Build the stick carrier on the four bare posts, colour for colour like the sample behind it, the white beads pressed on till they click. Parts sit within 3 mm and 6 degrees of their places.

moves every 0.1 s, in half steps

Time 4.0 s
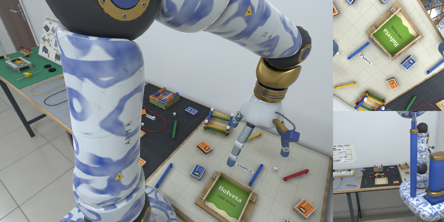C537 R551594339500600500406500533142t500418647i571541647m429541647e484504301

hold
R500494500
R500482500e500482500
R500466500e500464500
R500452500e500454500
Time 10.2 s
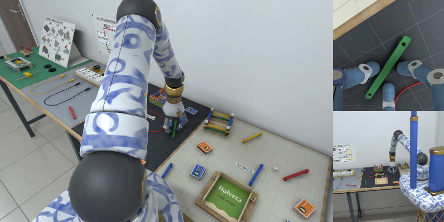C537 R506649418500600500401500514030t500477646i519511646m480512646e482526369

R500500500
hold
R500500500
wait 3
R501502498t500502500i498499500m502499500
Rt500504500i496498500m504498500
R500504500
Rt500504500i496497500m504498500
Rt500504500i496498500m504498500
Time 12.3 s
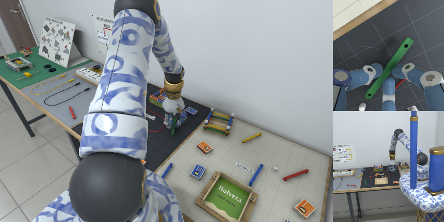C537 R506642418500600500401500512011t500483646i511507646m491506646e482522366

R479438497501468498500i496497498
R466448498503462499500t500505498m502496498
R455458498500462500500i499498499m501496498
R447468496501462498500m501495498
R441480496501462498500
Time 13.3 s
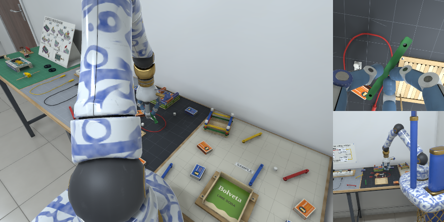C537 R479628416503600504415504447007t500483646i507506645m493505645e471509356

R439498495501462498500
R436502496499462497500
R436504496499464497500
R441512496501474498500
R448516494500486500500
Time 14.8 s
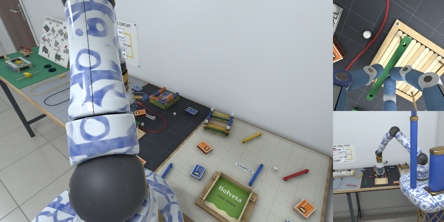C537 R458635417506600505439507421007t500483646i508506645m493506645e461513359

R499508502i498497499m502497499
R501506498
R501508498
R500510500
R500514500
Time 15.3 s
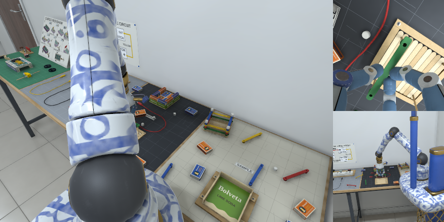C537 R458638417506600505439508421007t500483646i508506645m493506645e461515360

R500518500e489512506
R500522500e488514508
R500524500e493516510
R501526498e497516512
R501526498e497516512
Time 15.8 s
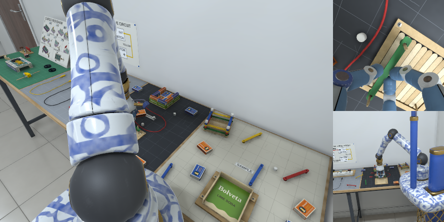C537 R458644417506600505439507421007t500483646i508506645m493506645e459519362

R500524500e498516510
R500520500e499514508
R500514500e499510506
Re500504504
hold
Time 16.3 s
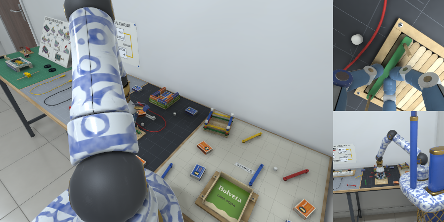C537 R458648417506600505439507421007t500483646i508506645m493506645e458521364

R500500500
hold
Rt500504499i498498499
Rt500501500i499499500m501499500
Rt500499500i501500500m499500500
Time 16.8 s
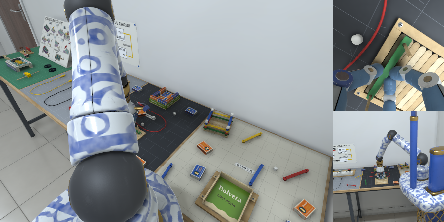C537 R457648417506600505439508421008t500483647i508506646m493506645e458522364

Ri501501500m499501500
Rt500498500i502501500m498501500
Rt500498500i503501500m497501500
Rt500494499i507504500m493504500
Ri509504501m490505501
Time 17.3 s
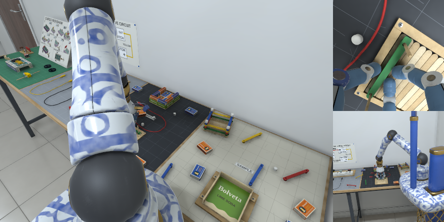C537 R457648417506600505439508421018t500478646i512509645m489508645e458521364

Rt500498500i508504501m491504501
hold
Ri503501501m496501501
hold
Ri501500500
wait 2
R497468501m499500500
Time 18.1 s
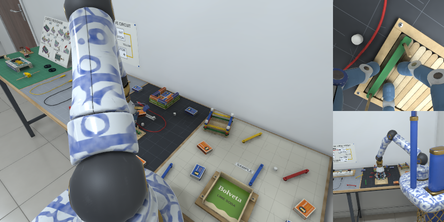C537 R457648417506600505439508421029t500477647i519511646m481512647e458521364

R495440502500502500500
R488434503500512500500
R480446506500524500500
R474458510501532503500
R471466511501536503500
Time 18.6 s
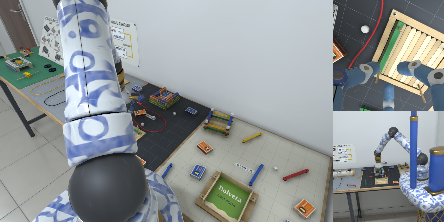C537 R453634419505600505428508431030t500477647i519512646m480512647e457514358

R467474511499536502500
R461480513498536504500
R459488515500536504500
R460492515501536503500
R459496515499536502500
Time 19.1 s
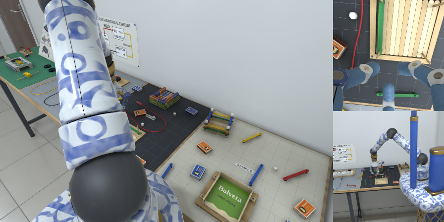C537 R443629422504600504409505459030t500477647i519512646m480512647e450516357

R457500514499536502500
R459500515501536503500
R457500514501536503500
R459500515501536503500
R458500516501536503500e469526501
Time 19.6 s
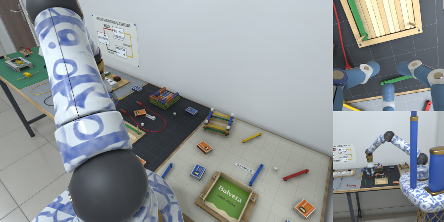C537 R432629426503600502400503491030t500477647i519512646m480512647e443521358

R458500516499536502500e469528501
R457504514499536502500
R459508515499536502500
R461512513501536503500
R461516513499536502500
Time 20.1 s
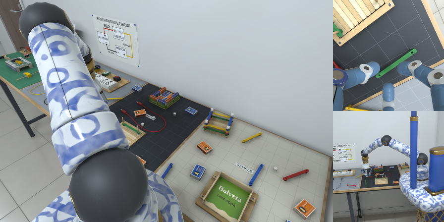C537 R421630430502600501403502525030t500477647i519512646m480512647e436529359

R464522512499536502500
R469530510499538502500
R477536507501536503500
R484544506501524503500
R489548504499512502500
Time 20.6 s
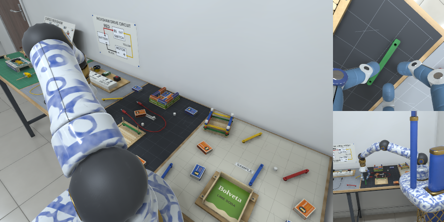C537 R413639432501600500415500553030t500477647i519512646m480512647e432540362

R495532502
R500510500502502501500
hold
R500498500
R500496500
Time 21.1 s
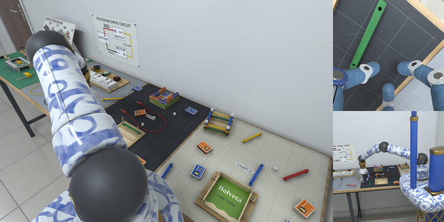C537 R413643433500600500416500555030t500477647i519512646m480512647e432542363

R501472498
R503446493
R509434474e499440473
R518444455498498499500e499430462
R521490448e499450469
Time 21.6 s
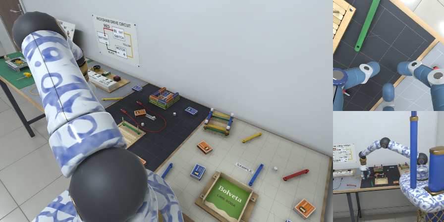C537 R414631428500600500416500554030t500477647i519512646m480512647e432530358

R521540452498498499500e496482485
R514564469
R506558485
R502534496
R500512500
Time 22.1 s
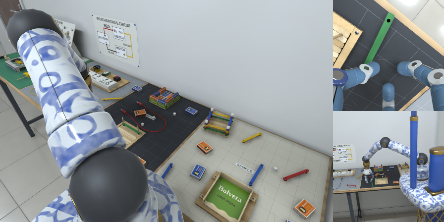C537 R417643421500600500416500554030t500477647i519512646m480512647e431531357

hold
hold
R500474500
R503450497
R512434492500498500500
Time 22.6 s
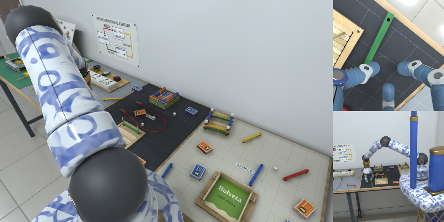C537 R418638421500600500416500554030t500477647i519512646m480512647e432528356

R522440490
R526490490500498500500
R524544491500498500500
R514564493500498500500
R506554496
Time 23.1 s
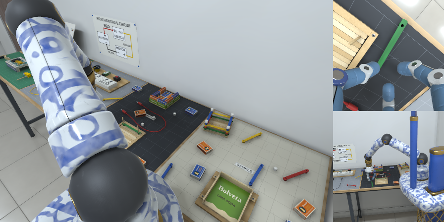C537 R423639418500600500414500552030t500477647i519512646m480512647e434525356

R501530498
hold
R500500500
hold
R500494500
R501466498e496482485
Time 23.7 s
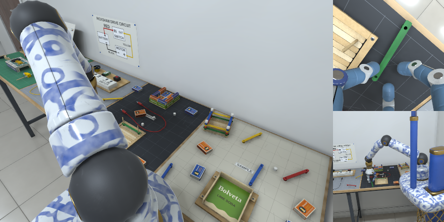C537 R423643418500600500414500552030t500477647i519512646m480512647e434527357

R501438494500502500500
R500440491500514500500
R501460492498528499500
R500476491498534499500
R499482488500538500500
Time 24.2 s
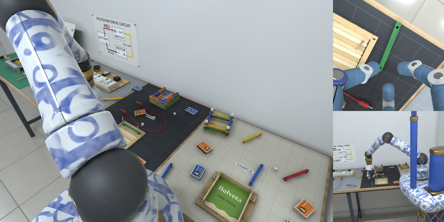C537 R423631416500600500424500565030t500477647i519512646m480512647e433520351

R501488483500540500500
R502496481501538498500
R501504483501538498500
R500512485500540500500
R501516487498540499500
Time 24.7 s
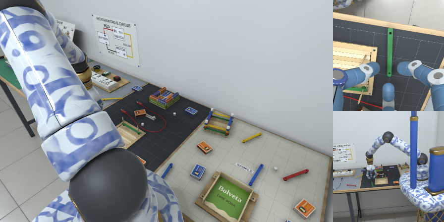C537 R423630412500600500452500588030t500477647i519512646m480512647e431518347

R500518489498538499500
R501520494500538500500
R502520496500538500500e482516496
R502520496500538500500
R500524496500538500500
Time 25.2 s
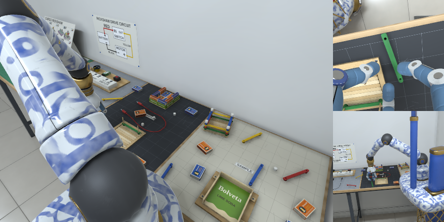C537 R423635410500600500483500598030t500477647i519512646m480512647e426522347

R500534496500528500500
R501542498500516500500
R501528498
R500510500
hold
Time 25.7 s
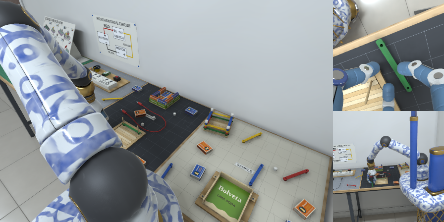C537 R423643410500600499500501600030t500477647i519512646m480512647e425526349

hold
R503506508
R507516514
R507524514
R505526509
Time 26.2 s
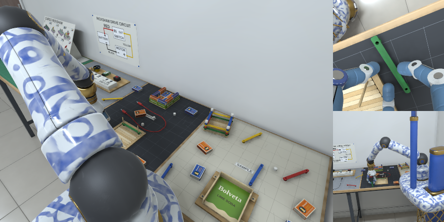C537 R424645412500600499500501600030t500477647i519512646m480512647e425529351

R502522505
R501516503
R500510500
hold
hold
Rt500505500i496498500m504498500
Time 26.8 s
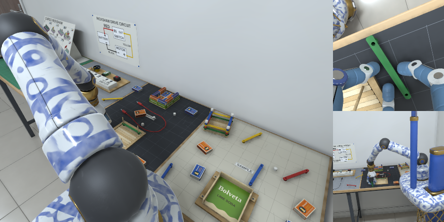C537 R424649413500600500500500600030t500477647i519511646m480511646e425531353

hold
Rt500505500
Rt500505500i496498500m504498500
R500504500t500505500i497498500m504498500
Rt500505499i497498500m504498500
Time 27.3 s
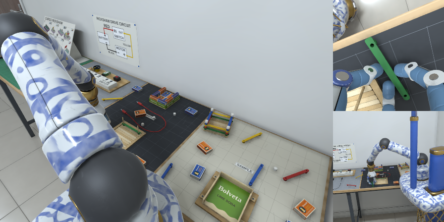C537 R424649412500600499500501600018t500484647i515509646m485509646e425532353

Rt500506500i496497500m504498500
Rt500503500i501500500m504498500
Rt500499500m504498500
Rm505498500
Rm505498500
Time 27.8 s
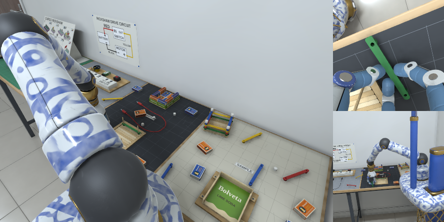C537 R424649413500600500500500600014t500486647i515508646m489506647e425531353

Rm502499500
Rt500504498i495498498m503499498
R499504497500500500500t500506498i493497497m505498497
R501500498
R501494498
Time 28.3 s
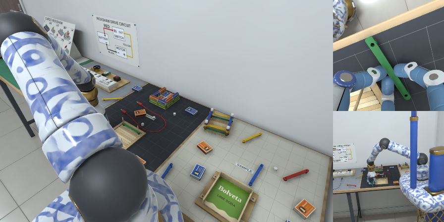C537 R424649412500600500500500600009t500489645i515509646m492503645e425531353

R502478501500498500500
R502454501500496500500i493496497
R503448499500488500500
R503458497499476502500e507474488
R505470498499466502500i494496497e511480494
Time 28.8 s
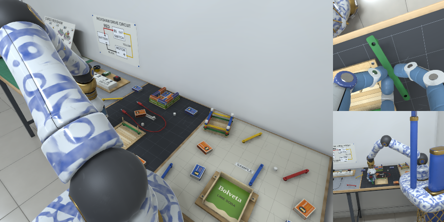C537 R425640412499600500490500600008t500490645i515509646m492503645e427525350

R506474496497462501500m503501499
R509474495497462501500
R511476496499462502500
R511478494499462502500
R514478493499464502500
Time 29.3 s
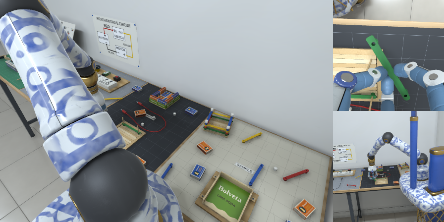C537 R427633411498600499457500590008t500490645i515508646m492503645e432519349

R517480490497464501500m504502499
R521484492499464502500
R522488490499464502500
R522490490499464502500
R523492488499462502500
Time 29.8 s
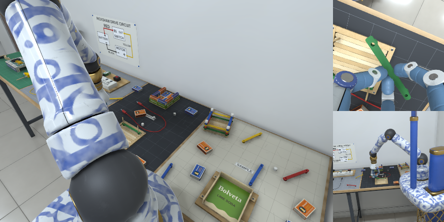C537 R432629408498600497429500571008t500490645i515508646m492503645e439514349

R525496489499464502500
R525498487499464502500e517488501
R525498487499462502500
R523500488499462502500
R525502489499464502500
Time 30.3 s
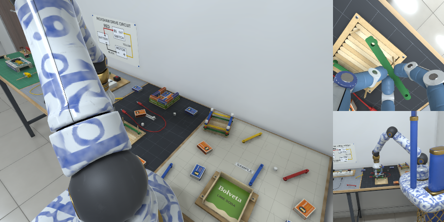C537 R438629405497600496411499546008t500490645i515508646m492503645e445510349

R525502489499464502500
R525502487499464502500
R525510487501470503500
R531522485501482503500
R525522487499490502500
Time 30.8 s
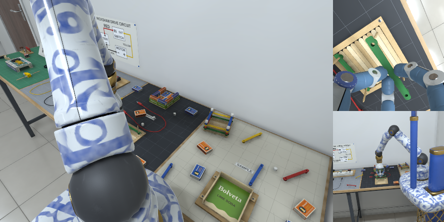C537 R446632402496600495401497516008t500490645i515508646m492503645e451508351

hold
R503502499
hold
hold
R496504500501500498500
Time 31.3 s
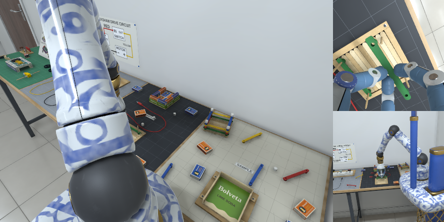C537 R447633401496600495401497514008t500490645i515508646m492503645e452509352

R489508500
R487510501503500497500t500501499i493496497m503502499
R487510501
R492508499
R496506498i494497497m503499498
